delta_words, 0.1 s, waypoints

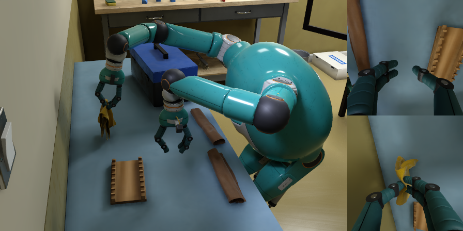R -249 642 1176, -23 97 -4, 96 23 14, 0, tips 0 -10 146, 12 4 147, -12 5 147. L -3 673 939, 0 100 0, -98 0 -18, 30, tips 0 24 145, 12 -23 147, -12 -23 147. Base. Camera 788, 0 51 86, 100 0 0

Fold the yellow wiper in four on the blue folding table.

R left 3 up 1 ccw 2t500522488i500484492m500481490 L right 1 near 1 tipaway 0t500500500i500501500m500500500 B499500500
